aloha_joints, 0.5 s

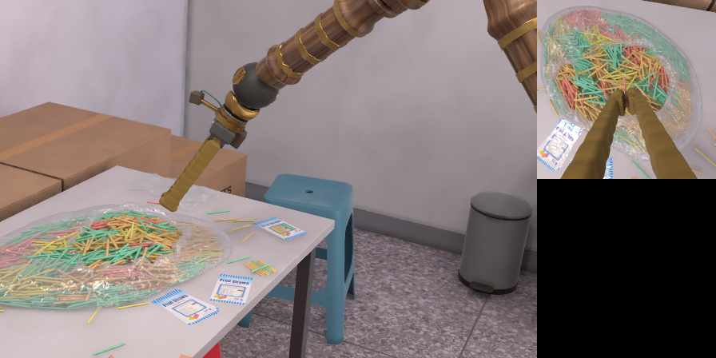R joints -31 35 94 38 29 112, 862 615 895, 22 48 -85, 93 -37 3, 3. Camera -726 983 1586, 87 -32 -36, -32 -94 7
[-0.539, 0.618, 1.643, 0.668, 0.502, 1.953, 0.02]

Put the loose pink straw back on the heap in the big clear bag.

[-0.612, 0.694, 1.546, 0.463, 0.492, 2.319, 0.03]
